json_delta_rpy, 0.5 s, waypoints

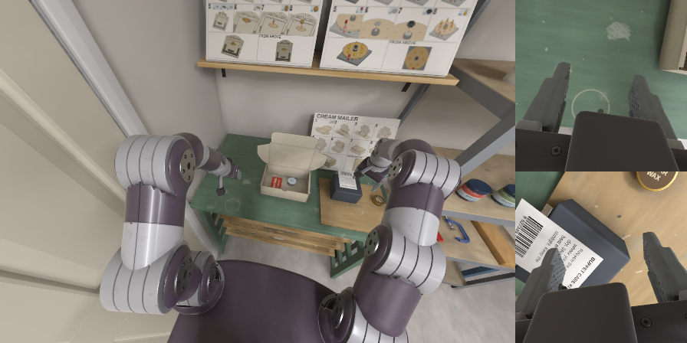R 586 -339 135, 16 -13 -98, -65 -76 0, 79. L 469 240 162, 50 0 -87, 0 -100 0, 60. Base. Camera 19 18 737, 64 15 -75, 23 -97 0

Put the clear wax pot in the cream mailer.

{"right": {"position": {"x": 0.2, "y": -107.1, "z": -45.5}, "rotation": {"roll": -0.4, "pitch": 0.0, "yaw": -4.4}, "grip": 0.88}, "left": {"position": {"x": 0.1, "y": -0.7, "z": -0.1}}, "base": {"forward": 0.1, "left": -0.1, "turn_left": 0.0}}
